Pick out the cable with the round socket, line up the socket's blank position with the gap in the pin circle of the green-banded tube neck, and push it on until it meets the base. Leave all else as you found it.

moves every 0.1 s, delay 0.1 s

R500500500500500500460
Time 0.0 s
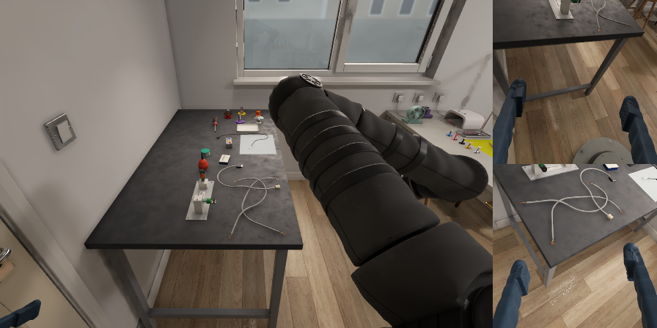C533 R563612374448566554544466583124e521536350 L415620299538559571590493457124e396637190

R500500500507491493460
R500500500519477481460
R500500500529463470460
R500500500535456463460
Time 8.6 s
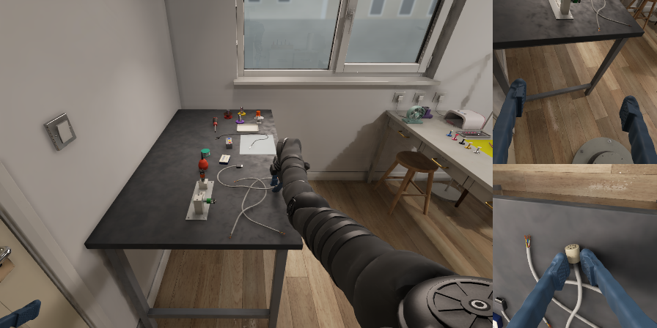C533 R531666452490594533519535408015e535600347 L415620299538559571590493457124e396637190

hold
R500498500 L502501504501501502460
R500493500 L505501509503502503460
R496485498 L511503517506503507460
R491476494 L516504524509505510500
R482471488 L521506532513507514460
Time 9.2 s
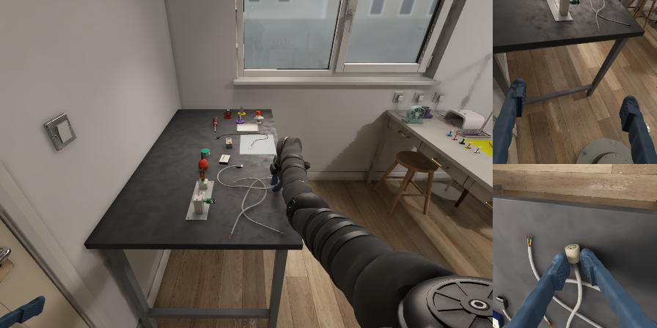C533 R530664451490594534519535408015e534601346 L416621302538558572589498455115e397637192

R473469482 L525506538515508516460e518511519
R465469476 L527507542516508517460e521512521
R459470472499500500500 L528507544517508518460e522512522
R456473470497501501500 L528507544517509518460e522511522
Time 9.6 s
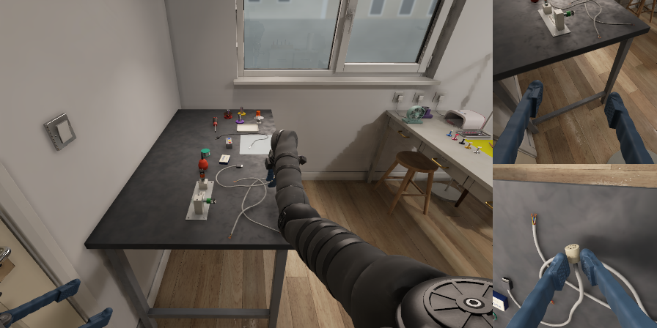C533 R522654446490594534519535408015e527608341 L424623314535553577584520449083e402641198

R456476470495503502500 L528507543517509519460e522510521
R459480470493507504500 L529507543517509519485
R463483471490510505500 L529507544517509519500
R465486471487513507500 L529507544517509518500
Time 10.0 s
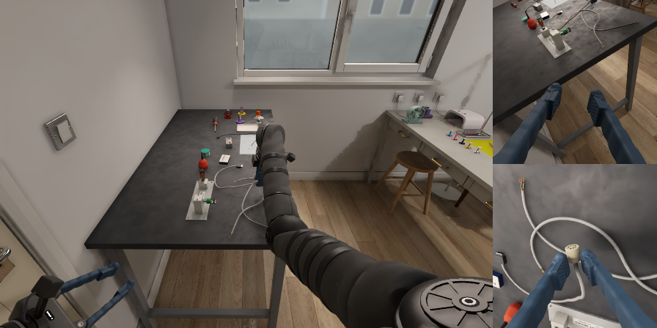C533 R509647437490595530515532406015e521610337 L433625327533545583572545447034e409643205

R468488472485515508500e490488505 L529507544517509518500
R468489472483516509500e492486506 L529507544517509518500
R470490472483517509500e493487506 L529507543517509518500
R470490473483517510500e493487505 L529507543517509519500
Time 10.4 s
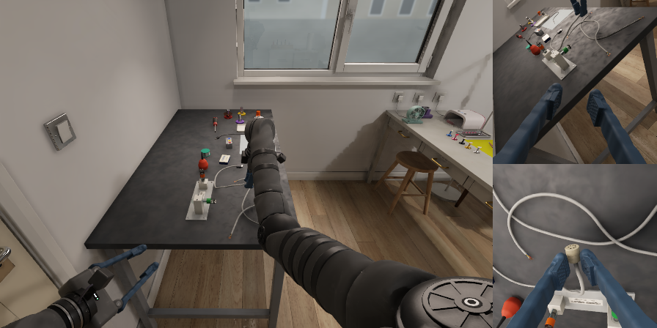C533 R499643428486597518497518402015e517607338 L442627341533537587556567450034e413644212

R470490473483517509500 L529507543517509519500
R470490473483517509500 L529507543517509519500
R469489473483517509500 L529507544517509518500
R469489472483517510500 L528508543517509518500
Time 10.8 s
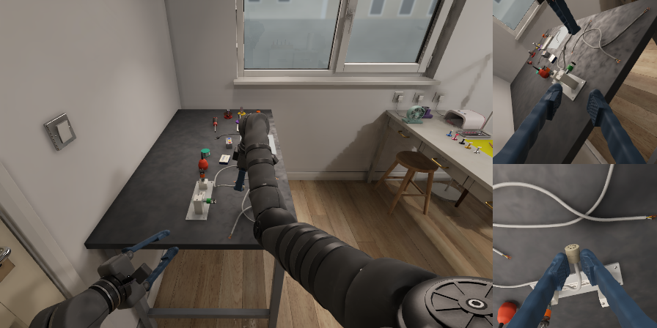C533 R490640420478597504478499402015e515604339 L451630354536528589536584459034e416643221

R470490473483517509500 L529508543517509518500
R472490475485515509500 L528507543517509518500
R475491478486514508500 L529507543517509518500
R481493483489511506500 L529507543517509518500
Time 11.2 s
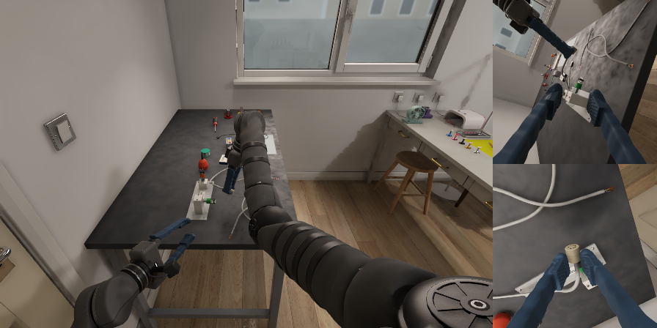C533 R480637411468595492462480410015e512603338 L460632367540518590515595473034e415639232

R486495487492508504500 L529508543517509518500
R492497492495504503500 L529507543517509518500
R496499496 L529507543516508518500
L525508540515507517500
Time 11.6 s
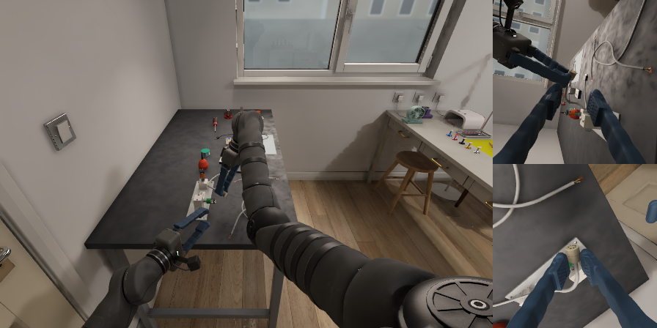C533 R476635407463592487456471415015e512603338 L471634381547510588495599491034e410628248

L519508537513506516500
L510507530510504513500e493436555
L503504522507503510500e501454538
L501502513504502506500
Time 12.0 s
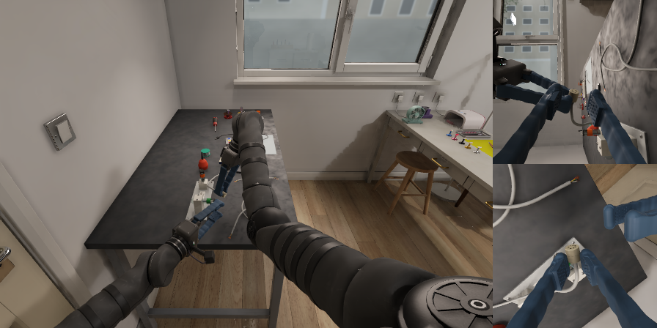C533 R476636407463592487456470416015e512603338 L478636391551505586479598506034e406609265

hold
L501500502501501502500
L500500501
hold
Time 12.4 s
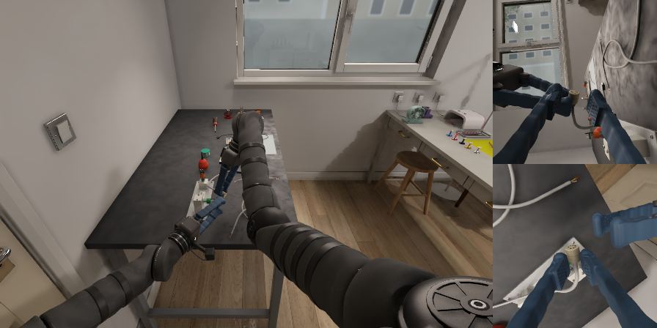C533 R476636407463592487456470415015e512603338 L478636394552505585476597509034e407606268

hold
hold
L503501505499499499496
L507501510499498498500
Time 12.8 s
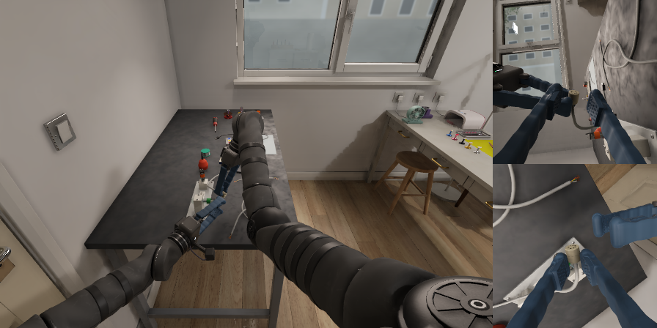C533 R476636407463592487456470415015e512603338 L478637394552505585475596509034e407605268

L512502517
L515503522499498499500
L514503524499499499500
L513502523
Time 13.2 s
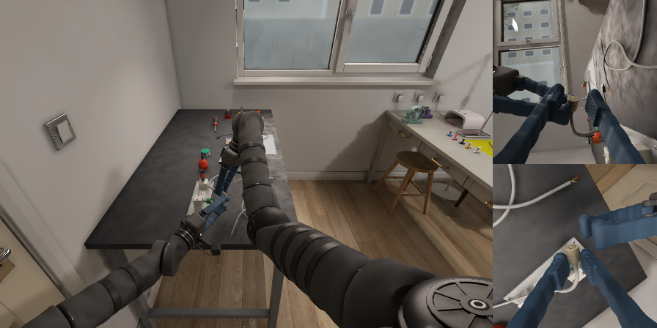C533 R476636407463592487456470415015e512603338 L482637400551505586477597508030e415604273

L508500518
L503499513
L499498509
L496499506
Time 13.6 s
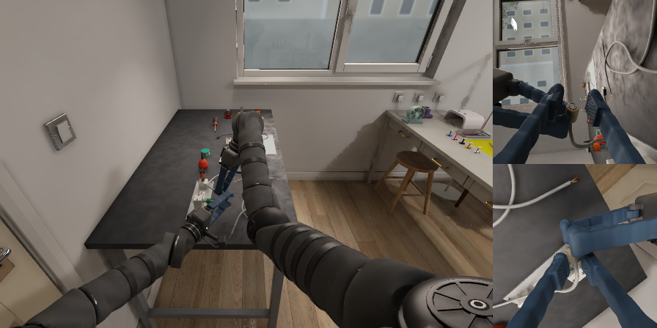C533 R476636407463592487456470415015e512603338 L484637404551505586477597508030e422600277

hold
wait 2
L500500500500500500470
hold
hold
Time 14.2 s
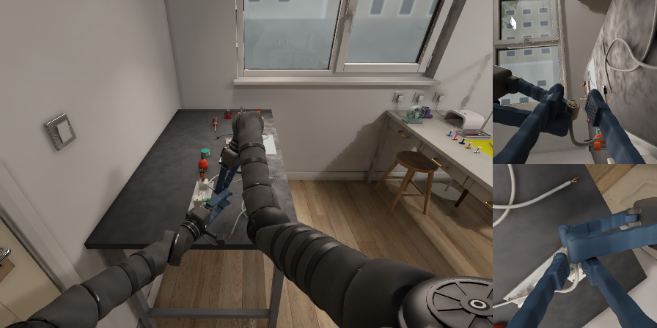C533 R476636407463592487456470415015e512603338 L483637405551505586477597508030e423600278

hold
hold
L500500500
hold
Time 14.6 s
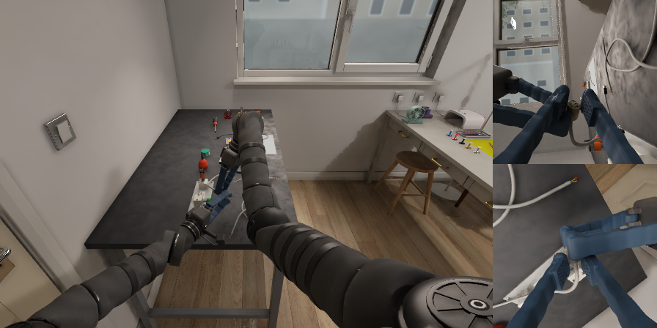C533 R476636407463592487456470415015e512603338 L483637405551505586477597508016e423600278

hold
hold
R500500500500500500515
hold
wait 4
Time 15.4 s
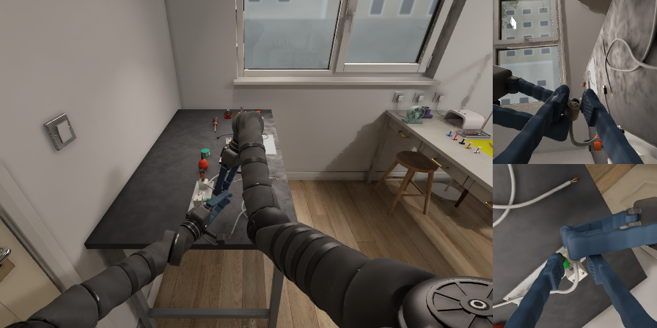C533 R476636407463592487456470415030e512603338 L483637405551505586477597508016e423600278

hold
R498497502
R496493504
R499482507502499501500e506492508
R506469509505499503500e527496514
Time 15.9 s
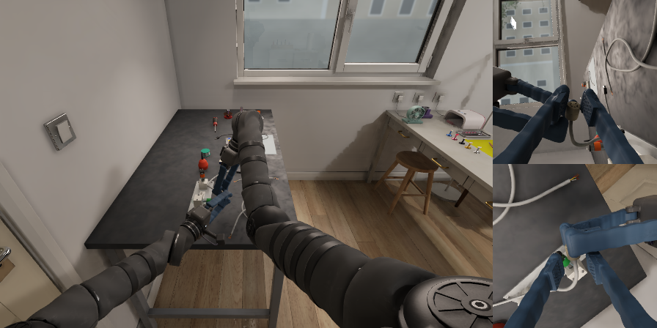C533 R475634408462592487456470415030e512601339 L483637405551505586477597508016e423600278

R518460505508498505500e556507516 L500496500499500499500
R528457496509496508500e573514514 L500492500498500497500
R533461486510494509500e575520507 L500486500495499492500
R534467479511493511500e566525497 L500480500492499487500
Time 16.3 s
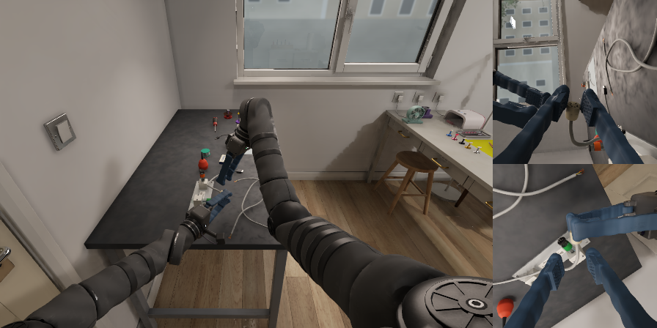C533 R482621409457590495460476412030e530605343 L483635405551506586480598505016e421599278

R528476480516482510500e552522493 L500477500490499482500
R519486485523465507500 L499476500488499479500
R509493492530449504500 L500481500486499475500
R504498497534440501500e515500500 L500488500483498470500
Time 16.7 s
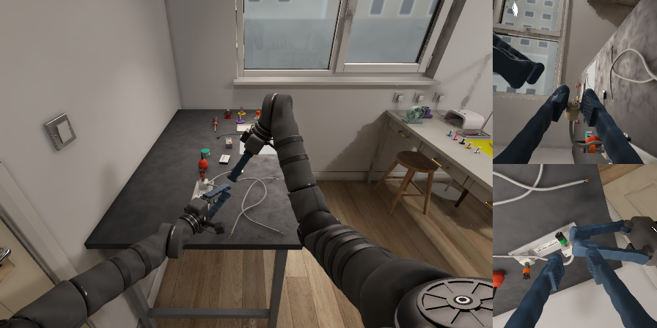C533 R489615404450587501489495401030e544610341 L483629405551506586501600493016e417597278

R501500499536436500500e508499501 L500494500479498464500
R501500500537435500500e504499500 L500498500475497457500
R500500500538434500500e504499500 L500500500473497453500
R500500500538434500500e503500500 L500501500471497450500
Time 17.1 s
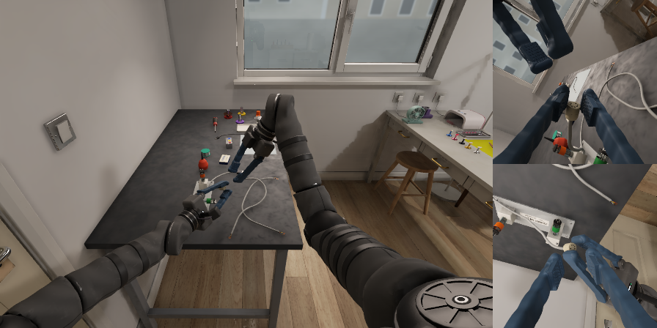C533 R489615404450586501554532422030e546610342 L483627405551505586542586470016e416595278

R500500500539434500500e502500500 L500500500470497449500
R500500500538434500500e501501500 L500500500470497449500
R500500500539434500500e500501500 L500500500470497449500
R500500500539435500500 L500500500470496449500
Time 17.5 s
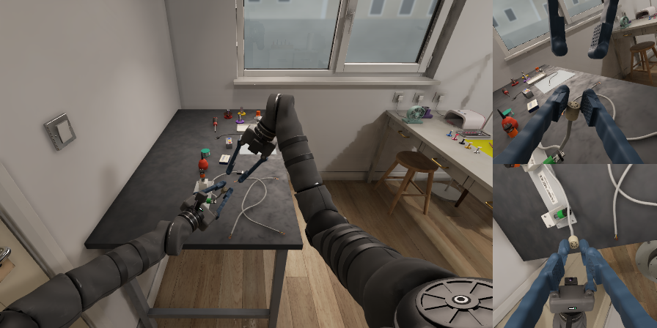C533 R489615404450586500586550492030e546609342 L483627405551505586578539451016e416594279

R500500500539435500500 L500500500469496448500
R500500500538435500500 L500500500469497448500
R501501499533444499500 L500500500469497448500
R503504497523460500500 L500500500470497448500
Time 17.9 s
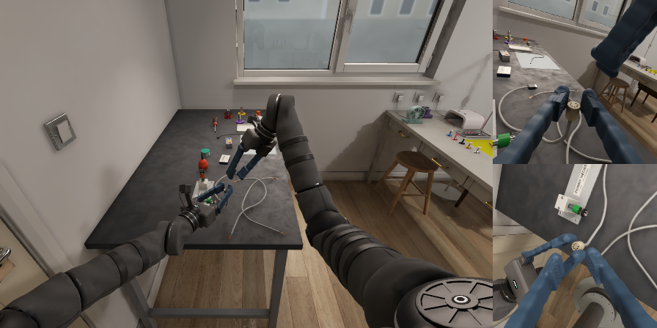C533 R489615404449586501565538566030e547610342 L483627405551505586584476452016e416593279

R507509494514475500500 L500500500471497450500
R512515490509483501500 L500500500472497453500
R514518489507487501500 L500500501476497459500
R513516490505489501500 L500500501480498466500
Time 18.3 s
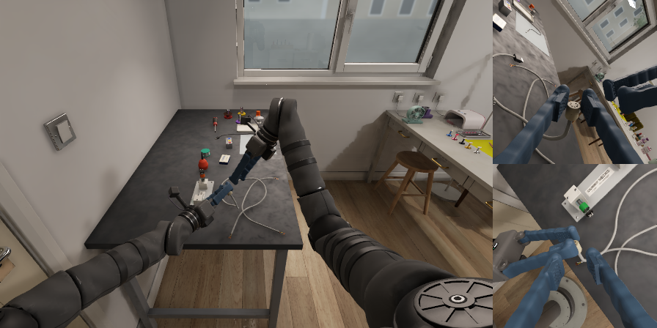C533 R492619401449586500547527584030e549613339 L483627405551505586559425470016e416592279

R509512492503492500500 L500500500485498475500
L500500500491499485500
R503503498
hold
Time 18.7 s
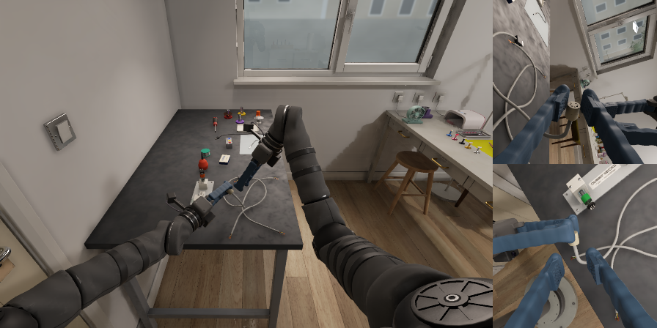C533 R495622400449586499541525588030e551616337 L483627405551506586542411481016e416592279

R501501500500500500500
hold
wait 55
R496504500501500501500
R492508501502500502500e484511492
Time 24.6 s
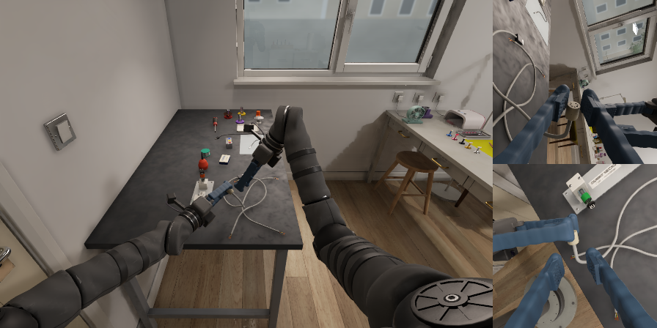C533 R495622400449586499541525588030e551616337 L483627405551506586541411481016e416592279

R487515501503500503500e476515488
R484519501503500503500e472517486
R484522501
R485521501
